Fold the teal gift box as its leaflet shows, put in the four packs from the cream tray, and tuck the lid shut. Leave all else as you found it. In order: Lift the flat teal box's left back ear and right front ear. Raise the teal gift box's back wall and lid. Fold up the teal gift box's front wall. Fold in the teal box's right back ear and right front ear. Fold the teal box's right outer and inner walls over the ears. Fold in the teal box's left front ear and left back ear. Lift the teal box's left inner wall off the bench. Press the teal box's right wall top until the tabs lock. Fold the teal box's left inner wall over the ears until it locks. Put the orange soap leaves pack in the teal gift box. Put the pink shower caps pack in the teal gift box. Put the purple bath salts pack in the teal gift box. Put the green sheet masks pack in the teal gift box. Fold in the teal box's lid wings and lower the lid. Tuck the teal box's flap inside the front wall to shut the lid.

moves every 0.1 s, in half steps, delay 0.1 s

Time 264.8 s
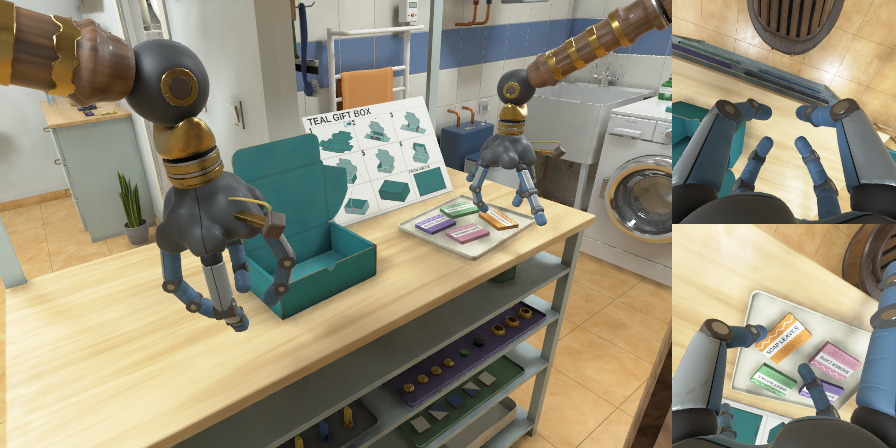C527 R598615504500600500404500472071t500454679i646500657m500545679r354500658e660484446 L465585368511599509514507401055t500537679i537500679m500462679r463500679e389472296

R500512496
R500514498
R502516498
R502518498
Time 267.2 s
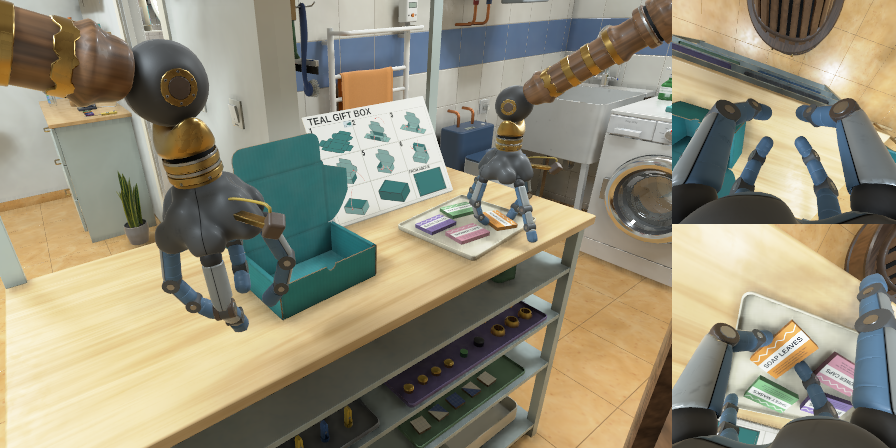C527 R598623504500600500404500472053t500465678i629500671m500537678r370500669e657489445 L465585368511599509514507401055t500537679i537500679m500462679r463500679e389472296

R502496498i495500503r508500505
R502484498i494500504r509500504
R500468498r508500504e505478507
R500448498e511464509
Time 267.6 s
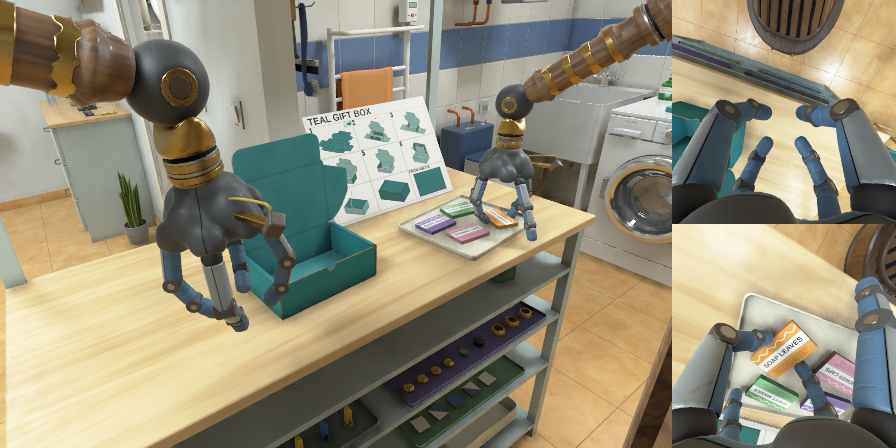C527 R598620504500600500404500472053t500465678i624500674m500537678r382500676e658487446 L465584368511599509514507401055t500537679i537500679m500462679r463500679e389472296

R500432496i500500499e519458506
R495418493e521452506
R484414486498502500500i500500499e519450506
R462430472498504500500i495500502e505464509
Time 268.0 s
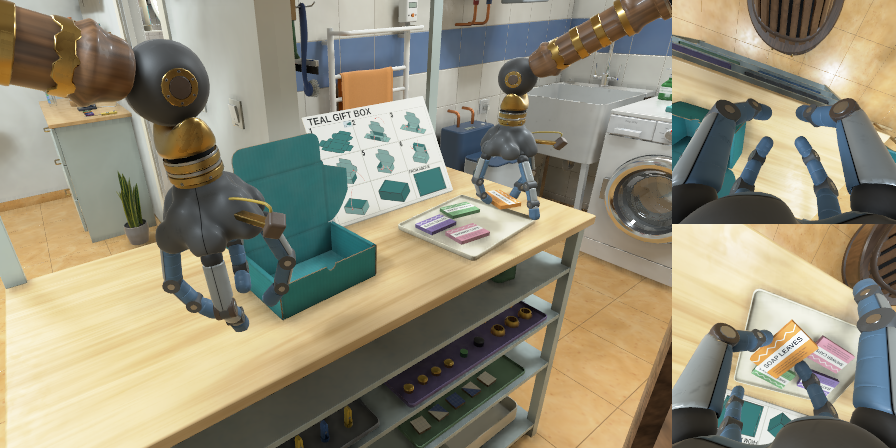C527 R597606503500600501404501472053t500465678i623500674m500537678r384500677e663479446 L465584368511599509514507401055t500537679i537500679m500462679r463500679e389472296

R440452457498506500500i493500503e492482513
R423470445500508500500e480496517
R414478438500508500500e474508517
R412480436498508500500e466514520
